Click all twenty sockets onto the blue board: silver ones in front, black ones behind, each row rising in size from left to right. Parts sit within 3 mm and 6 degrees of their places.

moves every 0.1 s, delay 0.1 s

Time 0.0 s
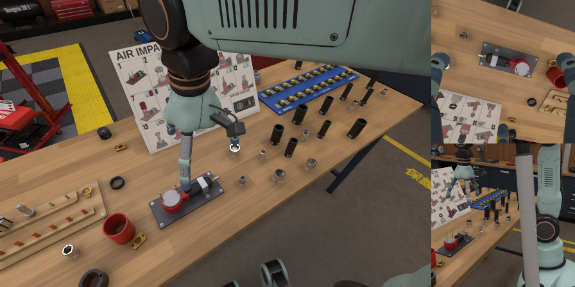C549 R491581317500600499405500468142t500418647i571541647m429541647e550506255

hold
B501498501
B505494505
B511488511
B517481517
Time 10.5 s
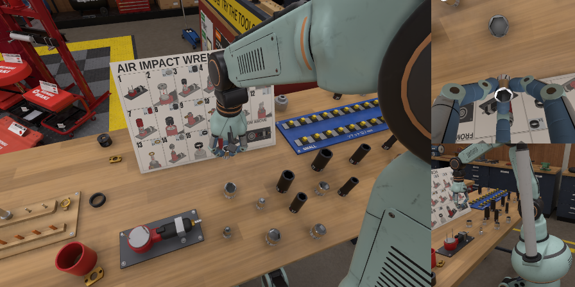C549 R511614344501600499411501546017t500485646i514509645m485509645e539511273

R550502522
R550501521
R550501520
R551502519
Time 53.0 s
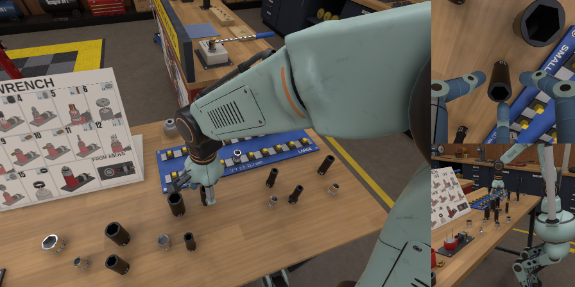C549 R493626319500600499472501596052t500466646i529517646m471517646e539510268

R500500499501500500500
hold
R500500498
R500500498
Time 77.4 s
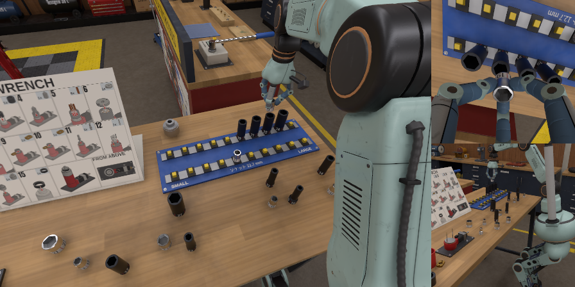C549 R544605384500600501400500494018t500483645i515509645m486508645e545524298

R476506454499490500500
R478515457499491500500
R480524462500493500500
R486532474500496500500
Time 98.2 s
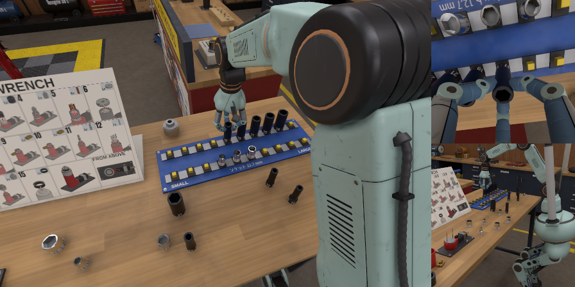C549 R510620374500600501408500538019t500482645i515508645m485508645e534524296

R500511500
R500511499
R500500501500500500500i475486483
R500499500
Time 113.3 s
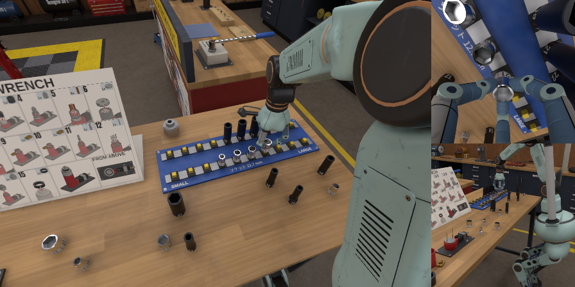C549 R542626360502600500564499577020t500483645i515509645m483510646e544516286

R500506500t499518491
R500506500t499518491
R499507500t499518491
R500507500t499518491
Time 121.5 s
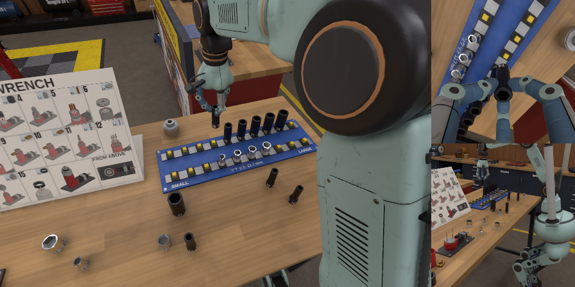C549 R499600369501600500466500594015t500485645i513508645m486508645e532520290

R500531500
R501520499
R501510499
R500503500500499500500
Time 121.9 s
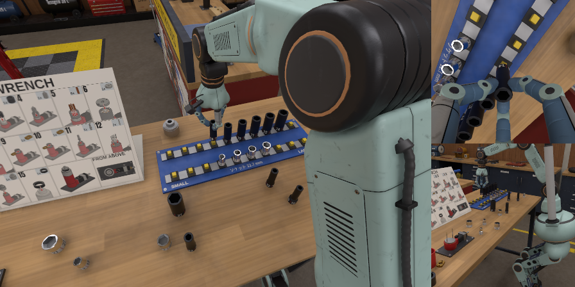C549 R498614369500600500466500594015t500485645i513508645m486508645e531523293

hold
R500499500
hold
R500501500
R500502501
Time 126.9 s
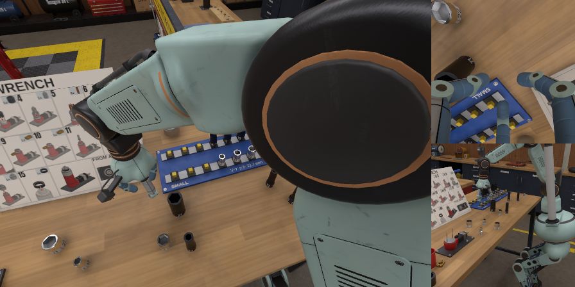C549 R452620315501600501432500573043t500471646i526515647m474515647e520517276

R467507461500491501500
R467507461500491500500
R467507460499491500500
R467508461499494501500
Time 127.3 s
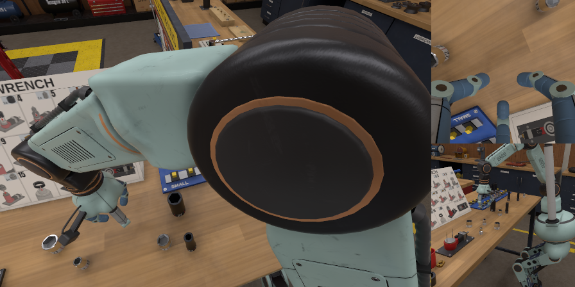C549 R438623298501600501422500563043t500471646i526515647m474515647e512519273

R468508462499496501500
R471507465
R474506469
R481504477
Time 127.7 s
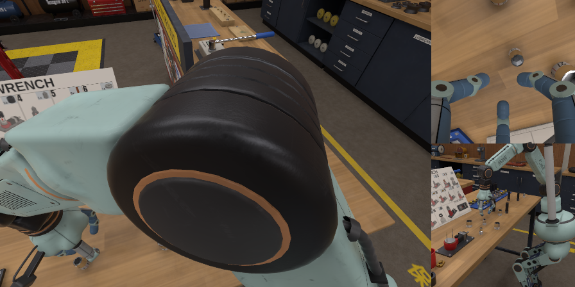C549 R425627282501600500419501559043t500471646i526515647m474515647e502524269

R487503485
R494501493
R498500498
R500500500
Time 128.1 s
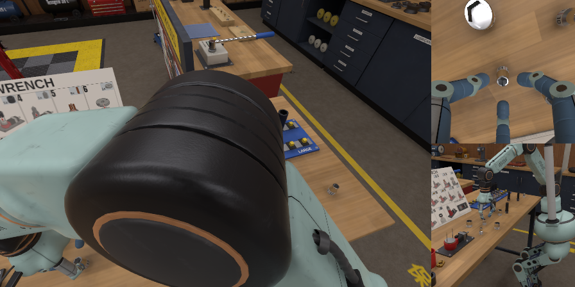C549 R420628276501600500419500559043t500471646i526515647m474515647e497526267

hold
R500501500500499500500t500505501i495497500m505497500
R500508501500496500500t500511501i489494500m511494500
R501515501500493500500t500511500i489494500m511494500
R501518501500493500500t500504499i497498499m503498499
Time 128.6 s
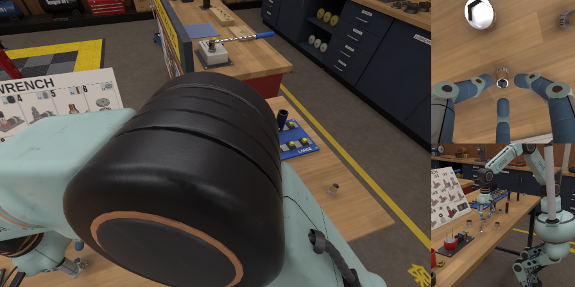C549 R420630277500600500417500555029t500478647i520511647m480511647e497526267

R500517500500494501500t500507497i491495496m509495496
R500511500t500504500i496498500m504498500
R500504500t500506498i491495497m509495497
Rt500512494i484490491m516491491
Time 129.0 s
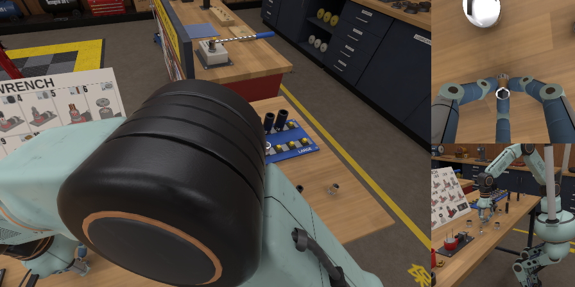C549 R420636277500600500413500550017t500483646i514508646m486508646e495528268

Rt500519489i476486482m524486483
Ri477486483m522487484
hold
Ri480485485
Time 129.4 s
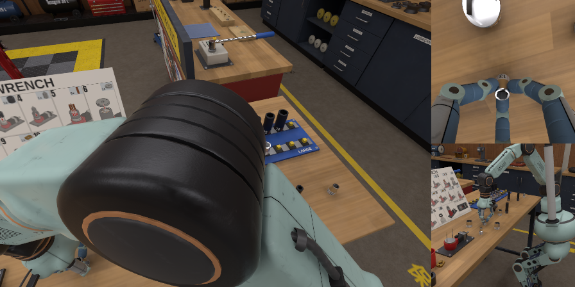C549 R420636277500600500413500550013t500485645i511508644m487506645e495528268

Rm523490485
Ri481486486
hold
R500499501
R502493503
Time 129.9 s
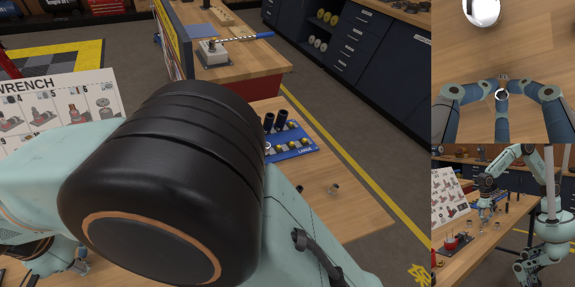C549 R420636277500600500413500550012t500485645i511508644m487505645e495528268

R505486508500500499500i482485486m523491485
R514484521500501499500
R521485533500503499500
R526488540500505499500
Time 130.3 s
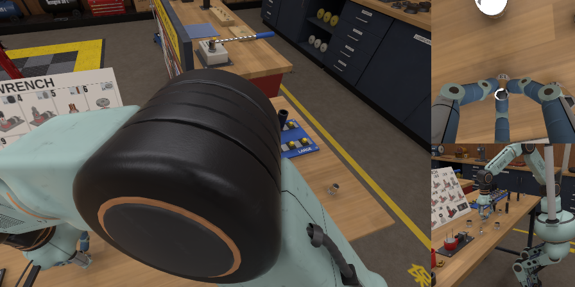C549 R423631281500600500413500550012t500485645i511507644m487506645e498526269

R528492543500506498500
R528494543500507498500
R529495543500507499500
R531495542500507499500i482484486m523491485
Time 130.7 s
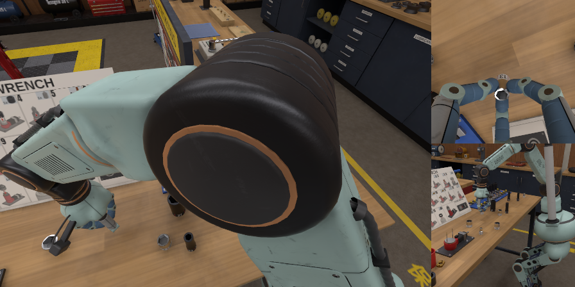C549 R435627299502600499418502557012t500485645i511507644m487506645e506523274

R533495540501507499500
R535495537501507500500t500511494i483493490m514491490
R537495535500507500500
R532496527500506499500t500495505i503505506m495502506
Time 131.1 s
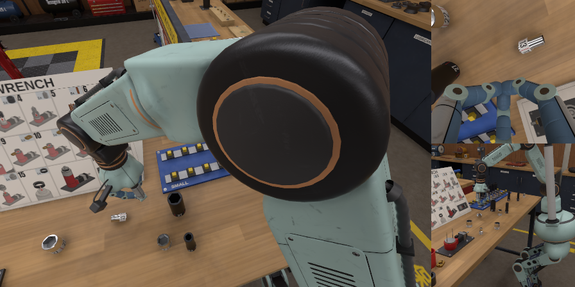C549 R449625316502600499425502566000t500492642i507501641m496503641e514521279

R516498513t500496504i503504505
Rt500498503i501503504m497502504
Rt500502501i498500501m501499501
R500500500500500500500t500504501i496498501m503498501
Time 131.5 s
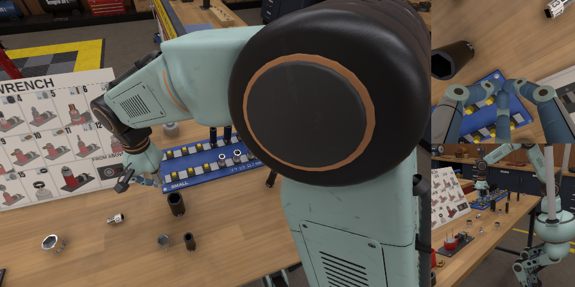C549 R457624324502600499428503570005t500488646i509505646m492505646e518519280

Rt500504500i496498500m504498500
R499500499t500492500i508505500m493505500
R493502495500501500500t500483499i516510499m484509499
R488503492500504501500t500483500
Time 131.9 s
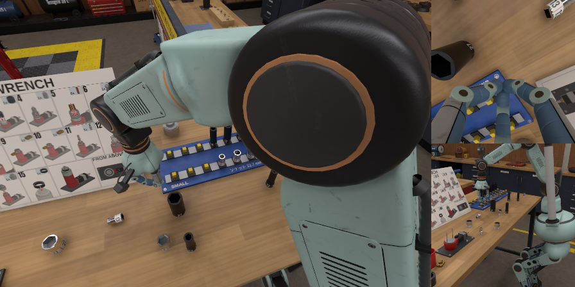C549 R457624323502600498428503570002t500490647i507504647m492504647e518519280

R488502492501510501500
R491502494501516501500
R493502495500518501500t500499500i502501500
R493502495500518501500
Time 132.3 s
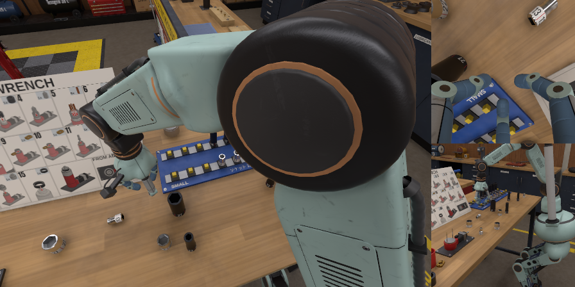C549 R453625320501600499439501579036t500473647i522513646m478513646e516520279

R493501495501519501500
R493501495501519500500
R493501495500518500500
R493502495500518500500
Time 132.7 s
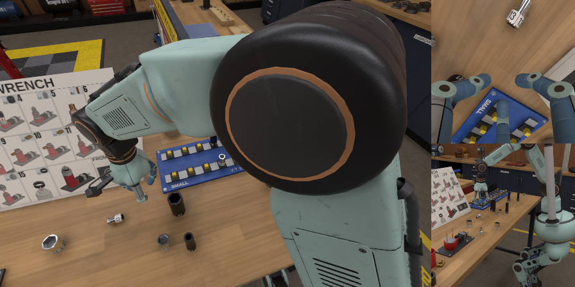C549 R449625318500600500463500593037t500473647i523514646m477513646e515521279

R493501495500519501500
R493501496500518501500
R493501496500518500500
R492502495500518500500
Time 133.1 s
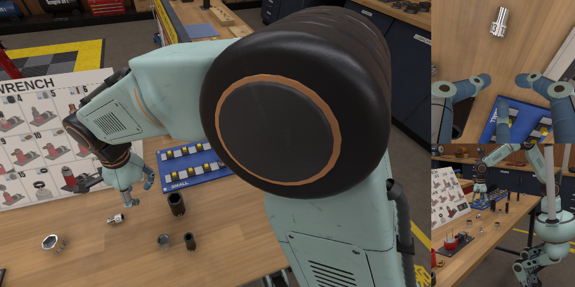C549 R446626316500600500490500600037t500473647i523514646m477513646e513521279

R492502494500518500500
R493502495500518500500
R494501496500519500500
R493501495500519501500
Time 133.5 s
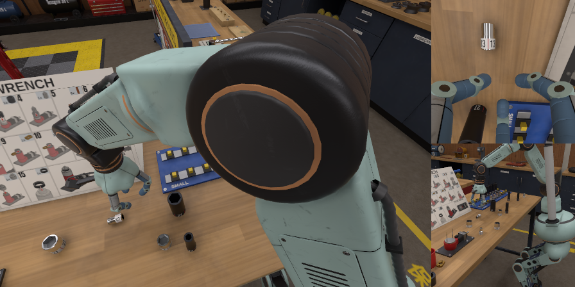C549 R443627314500600500518500598037t500473647i523514646m477513646e511522279

R493501495500518501500
R493502495499518500500
R493502495499518500500
R493502495500518500500
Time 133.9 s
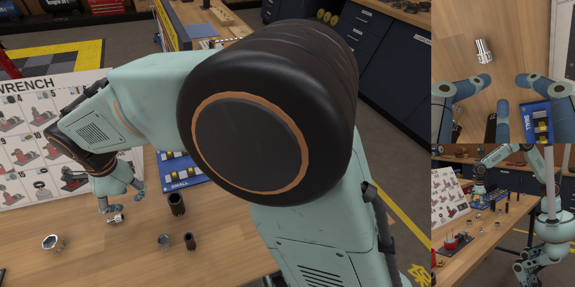C549 R440627312500600500545500589037t500473647i523514646m477513646e509523278

R493501495500518500500
R492501495500518500500
R492501496500518500500
R493502495500519500500
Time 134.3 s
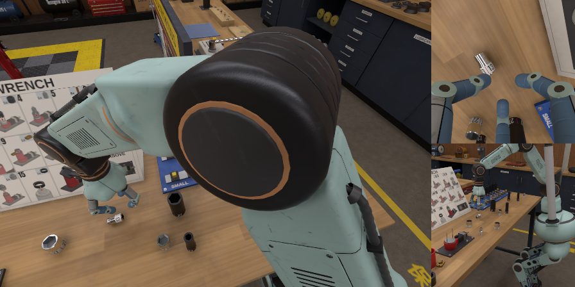C549 R437628310500600500567500574037t500473647i523514646m477513646e507524278

R493502495500518501500
R493501495500518501500
R493501495500518500500
R492502495500518500500
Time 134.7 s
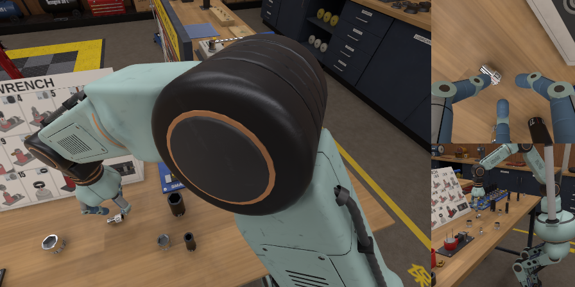C549 R434629308500600500585500552037t500473647i523514646m477513646e505525278

R491502494500517500500
R489503492500513500500
R486503491500507500500
R487502491
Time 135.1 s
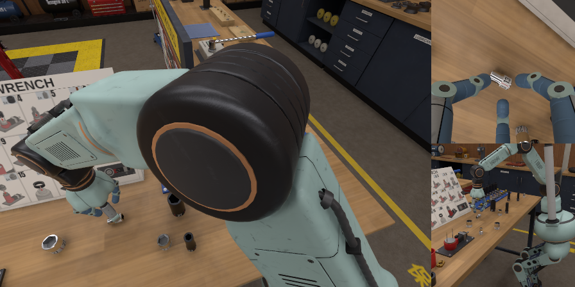C549 R430630305500600500595500530037t500473647i523514646m477513646e502527277

R493502495
hold
R500500500
hold
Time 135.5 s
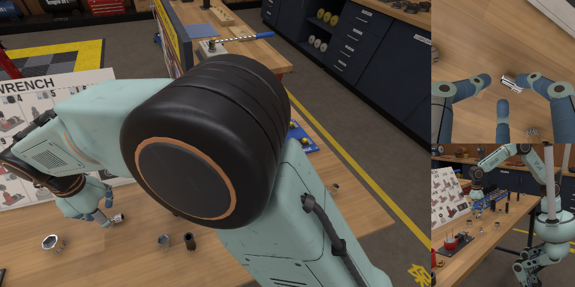C549 R426630303500600500596500528037t500473647i523514646m477513646e500528277

R500502500
R501509499500497500500
R502516498500495500500
R502518498500496500500
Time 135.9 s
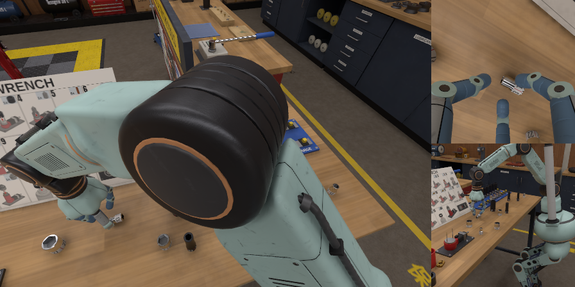C549 R427633302500600500595500531037t500473647i523514646m477513646e499529277

R501516499
R500509500
hold
hold
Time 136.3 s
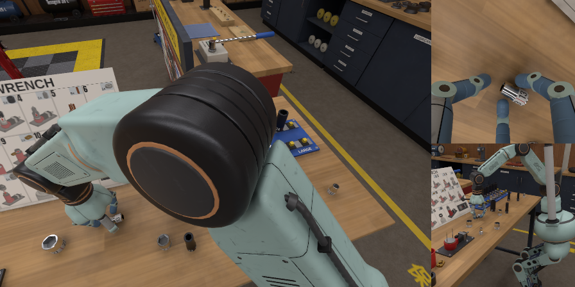C549 R427638302500600500594500533037t500473647i523514646m477513646e497530278

R500500500
R500501500
R500502500
R500502500
R500502500
R500503500
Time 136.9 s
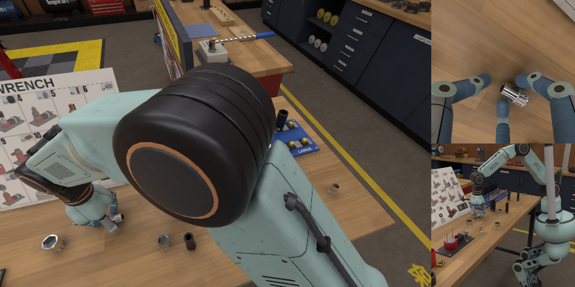C549 R427639302500600500594500533037t500473647i523514646m477513646e497531278

hold
R500502500
R500502500
R500503500
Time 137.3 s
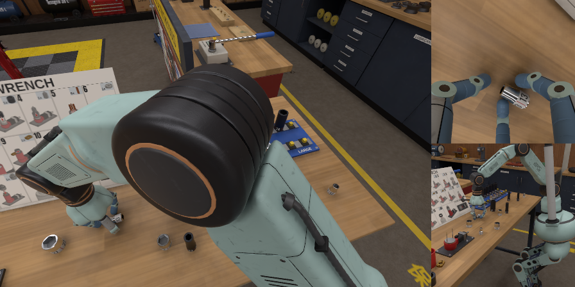C549 R427640302500600500594500533037t500473647i523514646m477513646e497531278

R500503500
R500500500
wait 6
R500499500
hold
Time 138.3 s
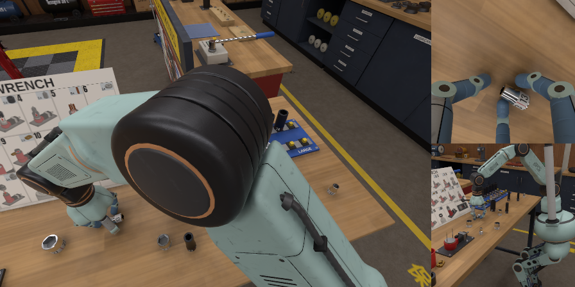C549 R427640302500600500594500533038t500473647i523513646m477513646e497531278

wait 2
Ri498499501m502499501
Ri497498500m503499500
hold
Ri496498499m504498499
Ri496498499
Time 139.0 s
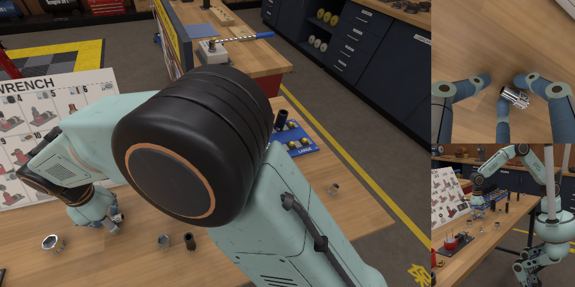C549 R427640302500600500594500533034t500473647i521512647m479512647e497531278

Ri496498499m503498499
Ri497498499m503498499
Ri497498499m503498499
Ri497498499m503498499
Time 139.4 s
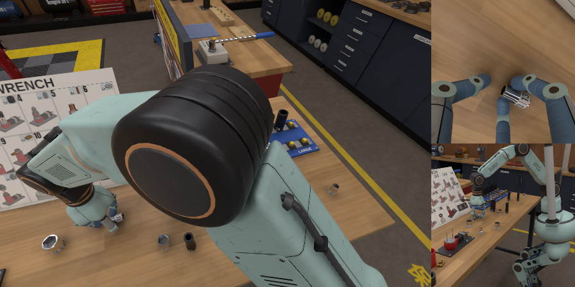C549 R427640302500600500594500533029t500473647i517510646m482510646e497531278

Ri497498499m503498499
Ri497498499
Ri497499499
R501500500m503500500
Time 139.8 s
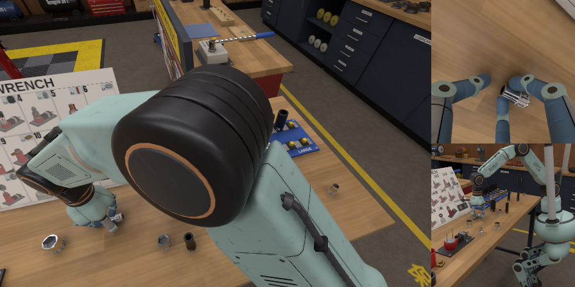C549 R427640302500600500594500533026t500473647i516508645m484509645e497531278

R502498500
R502495501
R503494501500500501500
R503494501
